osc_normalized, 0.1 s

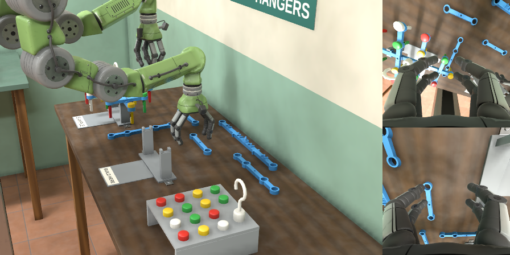R 533 -65 898, 0 0 -100, -100 0 0, 83, tips 18 -50 147, 18 50 147, -18 50 147, -18 -50 147. L 505 248 1059, 0 0 -100, 35 -94 0, 32, tips 18 24 146, 18 -24 146, -18 -24 146, -18 24 146. Base. Camera -57 -1381 1584, 37 83 -41, 91 -41 0

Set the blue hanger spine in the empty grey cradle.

[0.000, 0.000, 0.000, 0.000, 0.000, 0.000, -0.32, 0.000, 0.000, 0.000, 0.000, 0.000, 0.000, 0.000, 0.000, 0.000, 0.000, 0.000, 0.000, 0.000, 0.000, 0.000, 0.000, 0.000, 0.000, 0.49, 0.000, 0.000, 0.000, 0.000, 0.000, 0.000, 0.000, 0.000, 0.000, 0.000, 0.000, 0.000, 0.134, 0.022, -0.008]
